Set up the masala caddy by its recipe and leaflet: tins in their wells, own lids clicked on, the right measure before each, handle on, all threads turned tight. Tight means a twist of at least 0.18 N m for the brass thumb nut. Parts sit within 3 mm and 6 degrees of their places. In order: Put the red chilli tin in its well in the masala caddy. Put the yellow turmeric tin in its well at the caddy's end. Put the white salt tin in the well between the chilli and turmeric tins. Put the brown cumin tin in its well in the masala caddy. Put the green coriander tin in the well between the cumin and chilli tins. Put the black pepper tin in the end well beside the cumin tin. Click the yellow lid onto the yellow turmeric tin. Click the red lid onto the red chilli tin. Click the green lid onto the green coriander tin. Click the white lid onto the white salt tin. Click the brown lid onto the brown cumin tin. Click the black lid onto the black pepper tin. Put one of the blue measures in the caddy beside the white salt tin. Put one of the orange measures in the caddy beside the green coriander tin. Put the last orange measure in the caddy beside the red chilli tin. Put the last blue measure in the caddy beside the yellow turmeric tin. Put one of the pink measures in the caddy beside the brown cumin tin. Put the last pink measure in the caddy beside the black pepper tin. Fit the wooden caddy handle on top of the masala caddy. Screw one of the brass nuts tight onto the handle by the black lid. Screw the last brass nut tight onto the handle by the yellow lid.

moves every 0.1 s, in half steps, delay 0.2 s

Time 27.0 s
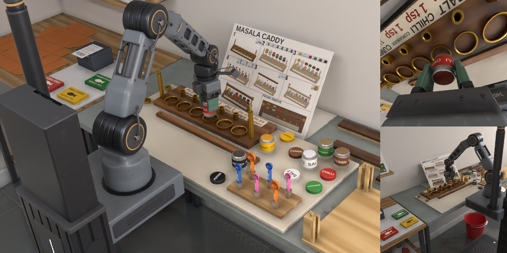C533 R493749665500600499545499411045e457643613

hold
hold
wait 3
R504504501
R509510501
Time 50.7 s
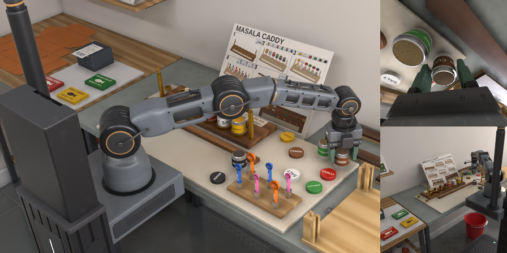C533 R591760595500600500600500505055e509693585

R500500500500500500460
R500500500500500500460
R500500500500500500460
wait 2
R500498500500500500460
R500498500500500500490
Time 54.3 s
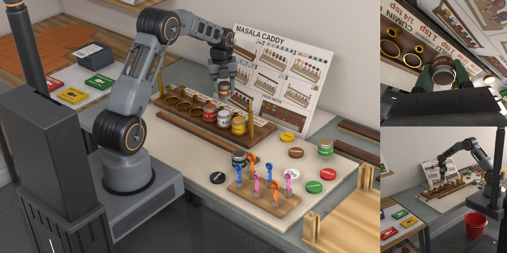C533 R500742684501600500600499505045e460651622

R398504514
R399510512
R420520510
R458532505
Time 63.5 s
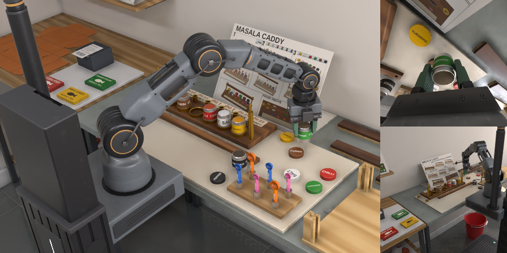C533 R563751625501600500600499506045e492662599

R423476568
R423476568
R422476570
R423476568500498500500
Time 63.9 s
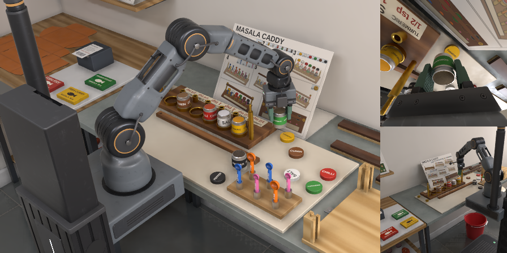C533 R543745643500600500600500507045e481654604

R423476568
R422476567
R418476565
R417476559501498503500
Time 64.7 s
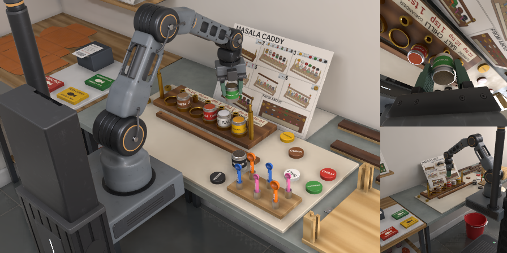C533 R506734670500600500600500509045e461644612

R403490530502498501500
R409508527
R435546516
R465578508
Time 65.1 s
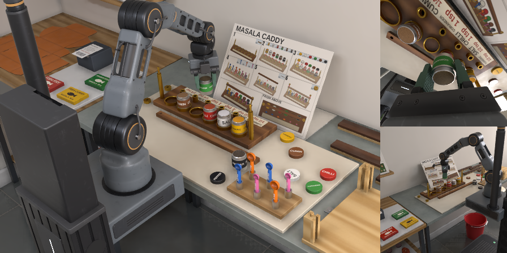C533 R487733676501600500600499510045e452641612

R488574504
R497552501
R500526500
R501508498
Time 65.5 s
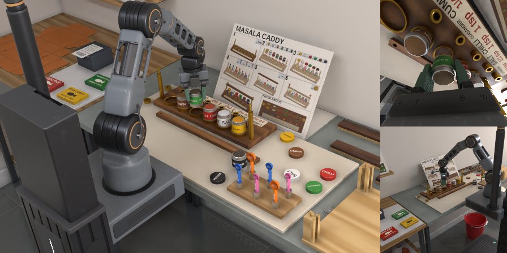C533 R483749677500600500600500510045e453645618

hold
hold
hold
hold
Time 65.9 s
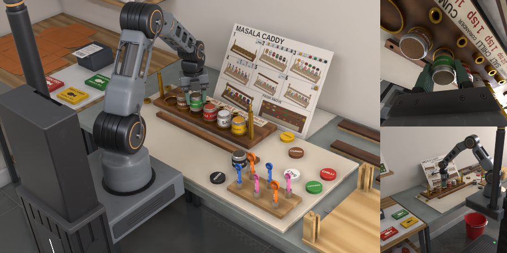C533 R483749677500600500600500510045e453646618

hold
R500508500
R499516502
R499520502
R500518500
R501518498
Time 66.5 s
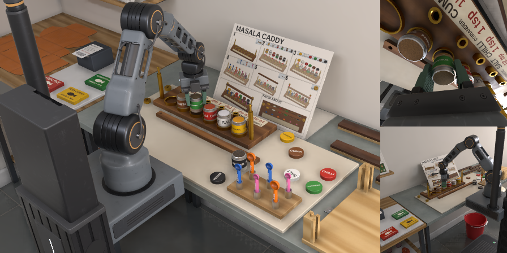C533 R483751677500600500600500510045e454647620

R500516500
R500510500
hold
hold
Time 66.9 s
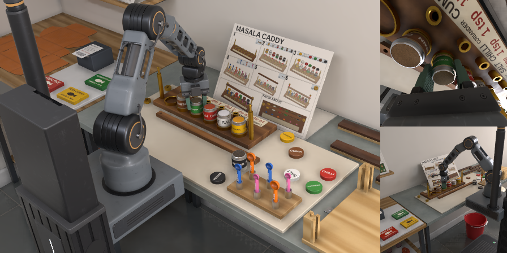C533 R483755677500600500600500510045e455648621

R500502500500500500510
hold
hold
hold
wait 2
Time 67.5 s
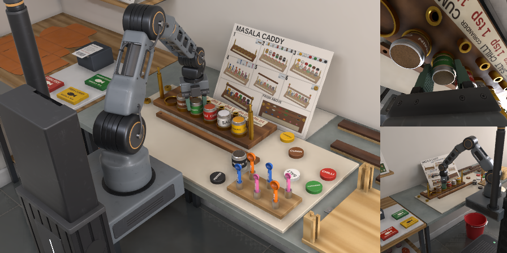C533 R483755677500600500600500510054e455648621

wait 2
R501474498
R504448491
R516444460
R529456430
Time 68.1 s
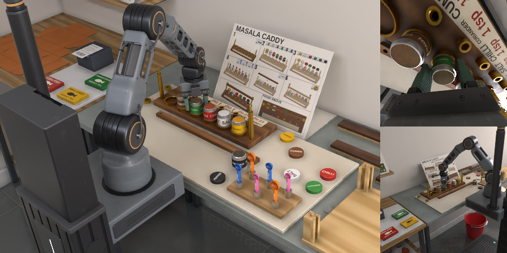C533 R483752677500600500599500510055e454645618

R536470413499502502500
R538480407
R540490404498502499500
R543498403
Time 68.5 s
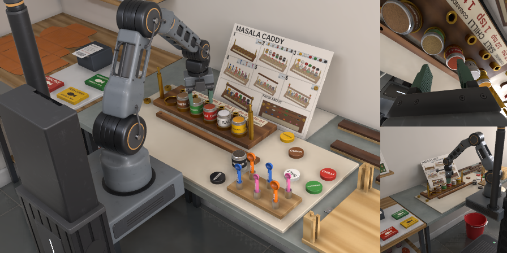C533 R489743661499600500600500509055e453638605

R540504404498502499500
R540508404
R541510402498502499500
R542510405
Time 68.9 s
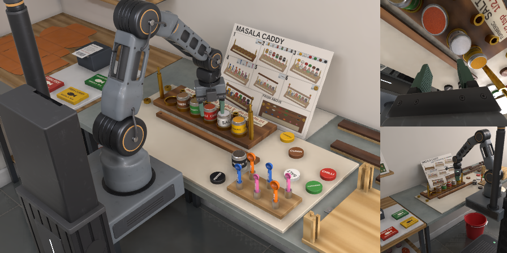C533 R498743640500600500600500508055e453635596

R540512404498502499500
R540512404
R540512404500502500500
R537514411
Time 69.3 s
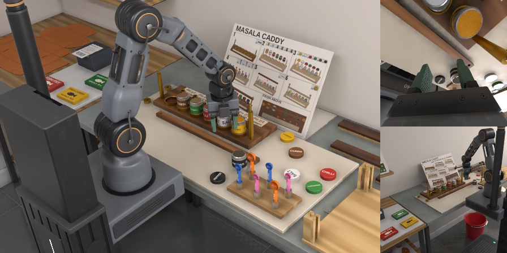C533 R508745616500600500600500506055e456634589

R528518435
R516522463
R507516483
hold
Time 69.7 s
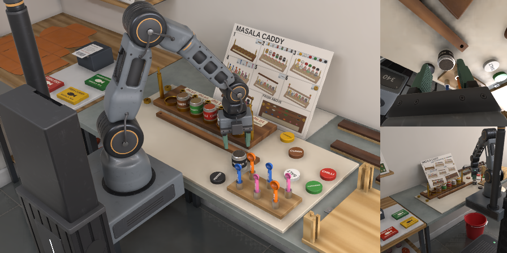C533 R514749602500600501600500506055e460635585

R502500501498502499500
hold
hold
hold
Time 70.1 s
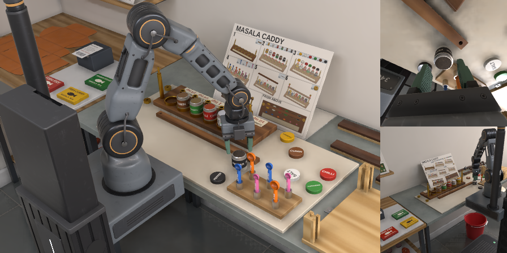C533 R514750601500600500600500505055e461636585

hold
R498516499
R498532499
R500536500
R500534500
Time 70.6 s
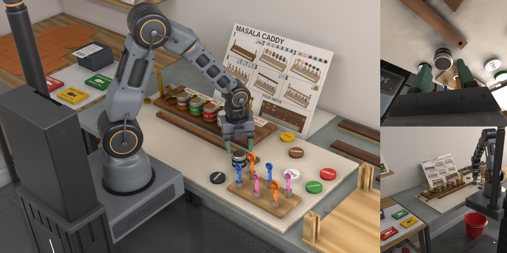C533 R514753601500600500600500505055e464637586

R498530499
R500522500
R500512500
hold
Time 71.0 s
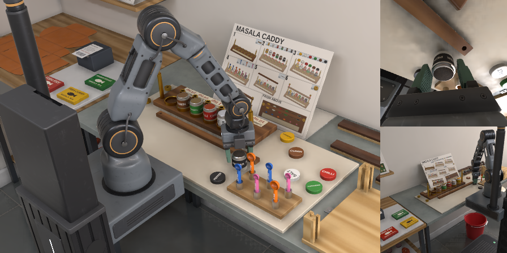C533 R514760601500600500600500505055e469640587

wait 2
R500500500500500500460
R500500500500500500460
R500500500500500500460
hold
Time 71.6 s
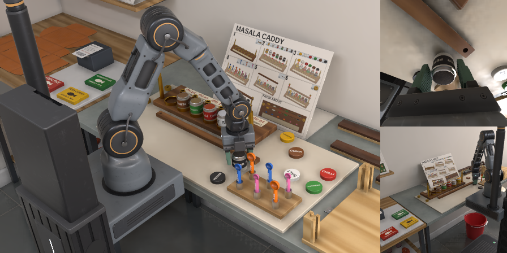C533 R514760601500600500600500505055e469640587

R500500500500500500460
R500500500500500500490
R500500500500500500490
R500500500500500500490
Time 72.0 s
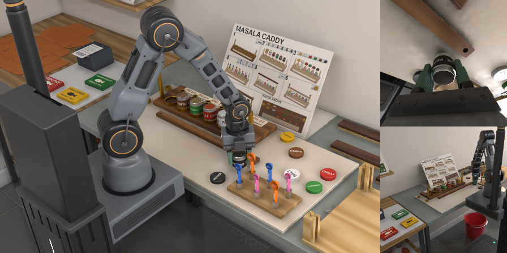C533 R514760601500600500600500505045e469640587

R495490507
R484472520
R464466541500498500500
R446468564
R435472579
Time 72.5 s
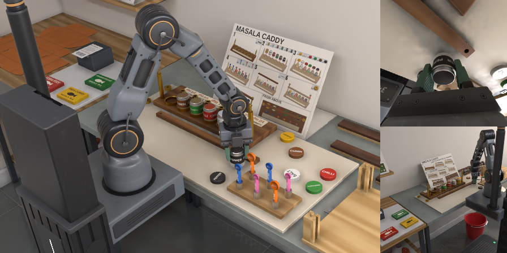C533 R508755608500600500600500505045e463637588

R430474583502498501500
R430476583
R432476584
R434474588501498503500
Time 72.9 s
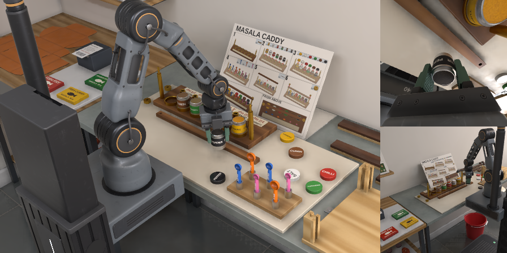C533 R495750624501600500600499506045e452634592

R438474589
R443474589502498501500
R445474593
R451474595
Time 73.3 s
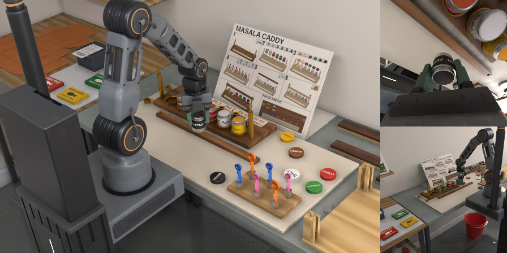C533 R480743645501600500600499508045e446633596

R454474597501498503500
R456474601
R461476602502498501500
R465476603
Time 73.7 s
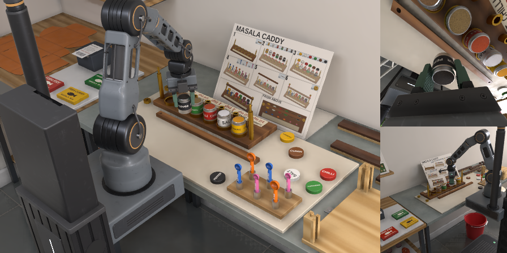C533 R470737667500600499600500509045e444636604

R467474604
R467480604500498500500
R468492602
R472522585502498501500
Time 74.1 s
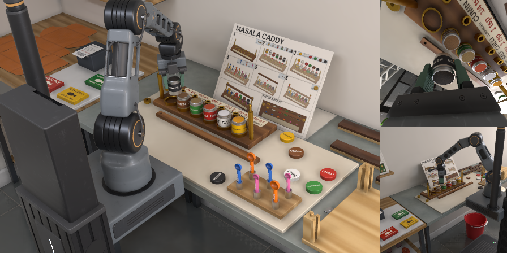C533 R463733690500600499599500510045e443642616

R483564556
R492580529
R498568510
R500542500
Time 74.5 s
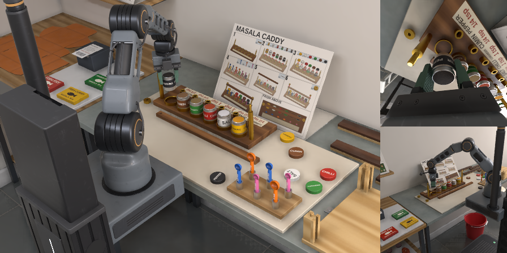C533 R459746701500600499599500511045e444651629

hold
hold
hold
hold
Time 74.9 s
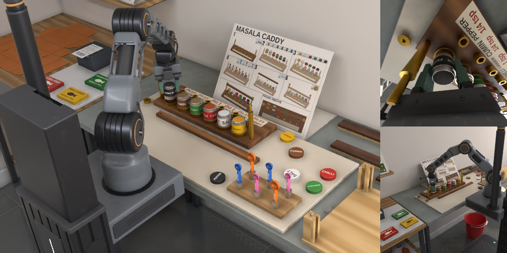C533 R459749700500600500599500511045e444653631

hold
R500500500
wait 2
R503508499
R504516501
R504518501
R500518500
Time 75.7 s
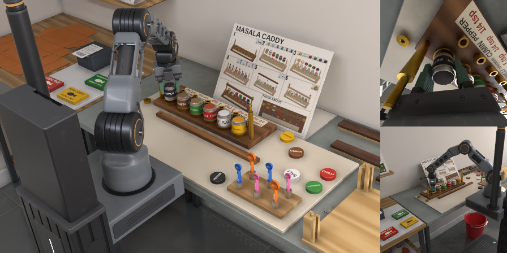C533 R460752701500600500599500511045e444654632

R500518500
R500516500
R500508500
hold
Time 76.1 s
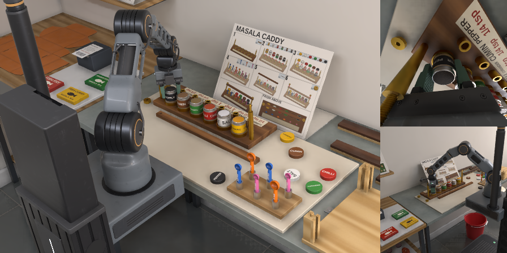C533 R460755701500600500599500511045e445656633

hold
R500504500500500500510
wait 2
R500502500
hold
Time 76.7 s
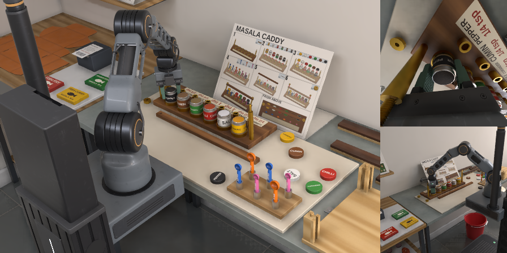C533 R460755701500600500599500511053e445656634

hold
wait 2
R501472498
R506444495500502500500
R533442477500508500500
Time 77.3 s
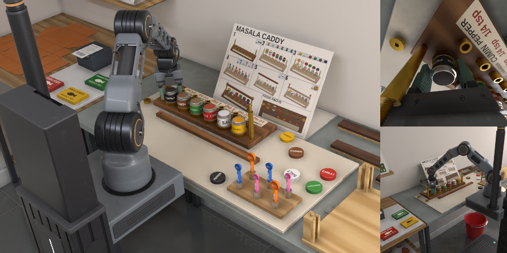C533 R460751700500600500599500510055e445655633

R563458458500516500500
R583476448500520500500
R588488440500522500500
R591494439500522500500
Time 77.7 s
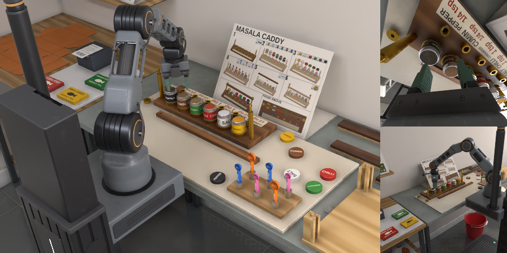C533 R474743691500600500600500498055e449649625

R591494439498522499500
R591494439498522499500
R588496440500520500500
R591496439500520500500
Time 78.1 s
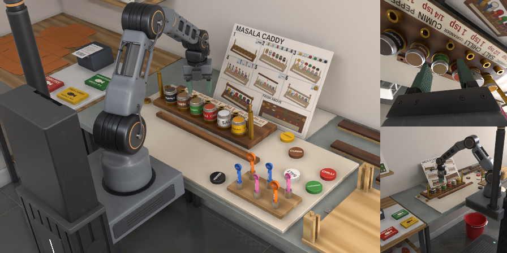C533 R494742677500600500598500481055e456646618

R590496441498518499500
R590496441498518499500
R590498441500518500500
R590500441500518500500
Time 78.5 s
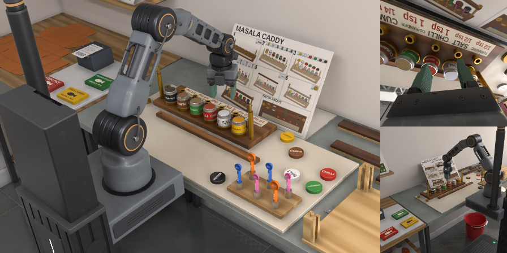C533 R512741665500600500595500469055e464646612

R588504440498520499500
R587506441498522499500
R590510441498524499500
R590518441500526500500
